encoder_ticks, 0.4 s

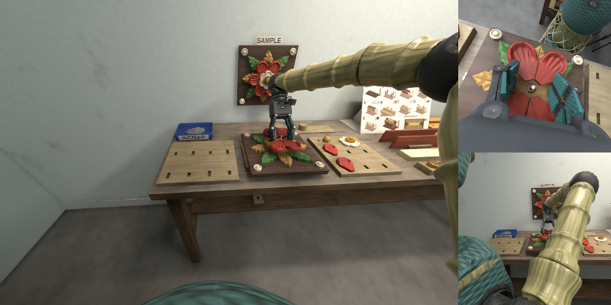R joints 126 7 45 72 -28 -109 21, 731 -23 69, -60 -24 -77, -36 93 -1, 64. Torso joints 414. Camera 133 25 405, 76 24 -60, 30 -96 0
3478,2129,2564,2868,1731,804,2289,64,414

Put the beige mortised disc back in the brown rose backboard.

3474,2129,2561,2874,1729,815,2289,54,414
